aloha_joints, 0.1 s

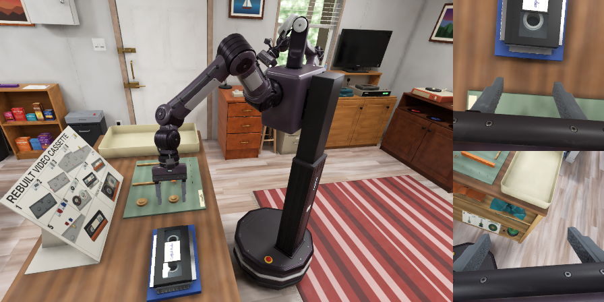R joints 130 68 -65 146 -65 32 -63, 324 -47 388, 40 59 -71, 92 -28 29, 110. L joints 18 133 -72 104 -50 14 42, 103 695 94, -28 21 -94, 60 80 0, 70. Torso joints 728. Base. Camera -420 1036 642, 56 -66 -50, -75 -66 4
[0.315, 2.329, -1.263, 1.823, -0.870, 0.248, 0.739, 0.64, 2.262, 1.185, -1.129, 2.549, -1.131, 0.567, -1.092, 1.00, 0.728, 0.000, 0.000, 0.000]

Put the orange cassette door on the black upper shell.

[0.278, 2.293, -1.102, 1.886, -0.985, 0.218, 0.851, 0.32, 2.262, 1.185, -1.129, 2.550, -1.130, 0.567, -1.092, 1.00, 0.728, 0.000, 0.000, 0.000]
